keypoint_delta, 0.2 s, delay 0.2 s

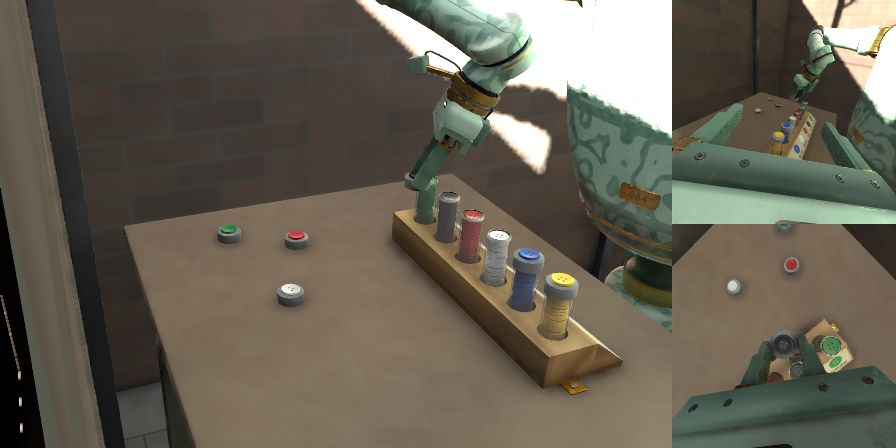R 131 409 938, -44 90 4, 9 0 100, 37. L 383 293 604, -72 7 69, 69 10 72, 110. Base. Camera 562, 1 46 89, 100 -2 0

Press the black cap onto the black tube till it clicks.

R507496508499501516500500494 L500500500500500500500500500 B500500500
